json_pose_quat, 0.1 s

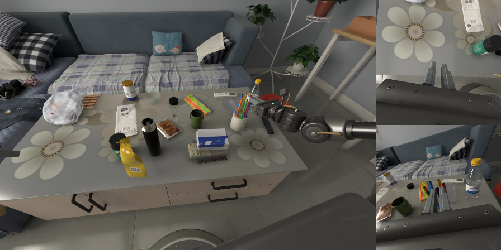R 600 -505 667, 98 7 -21, 7 -100 0, 8. L 560 447 685, 47 -18 -87, -35 -94 0, 14. Base. Camera 127 -24 1098, 67 -21 -71, -30 -95 0
{"right": {"position": [0.600, -0.505, 0.667], "rotation": [0.022, -0.778, -0.027, -0.628], "gripper": 0.008}, "left": {"position": [0.560, 0.447, 0.685], "rotation": [0.047, 0.951, -0.171, 0.255], "gripper": 0.014}, "base": [0.000, 0.000, 0.000]}

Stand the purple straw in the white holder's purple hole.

{"right": {"gripper": 0.014}, "left": {"position": [0.550, 0.416, 0.682], "rotation": [0.104, 0.922, -0.252, 0.275], "gripper": 0.045}}
